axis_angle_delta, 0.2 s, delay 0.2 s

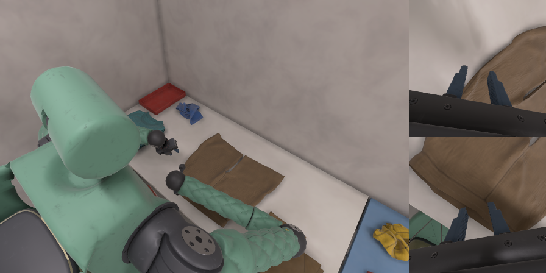R 406 81 109, 41 -1 -91, 75 -56 35, 37. L 512 326 118, 43 0 -90, 73 -59 35, 37. Base. Camera 17 -349 1124, 51 45 -73, 66 -75 0

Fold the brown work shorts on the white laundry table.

right position: 0.4 3.6 0.0; rotation: 0.41 0.19 -0.89 13.4; gripper: 4.0
left position: 8.8 0.2 0.2; rotation: 0.41 0.11 -0.91 14.6; gripper: 4.0
base: 0.0 0.0 0.0
